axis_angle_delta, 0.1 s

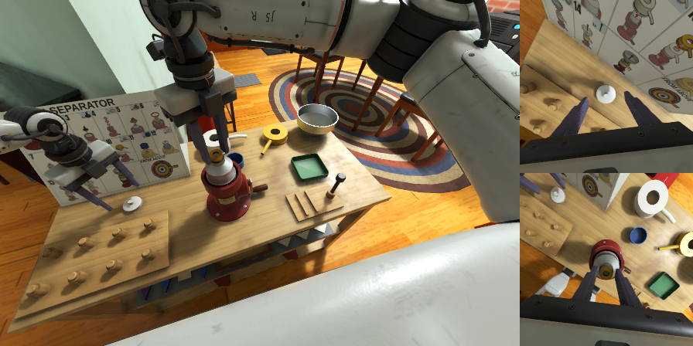R 457 5 224, 0 1 -100, 51 -86 -1, 42. L 529 321 56, 0 0 -100, 75 -66 0, 85. Base. Head -15 52. Camera 143 -20 520, 60 -16 -78, -26 -96 0

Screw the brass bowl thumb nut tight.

right position: 0.0 0.0 0.0; rotation: -0.02 -0.06 1.00 4.6
left position: 0.0 0.0 0.0
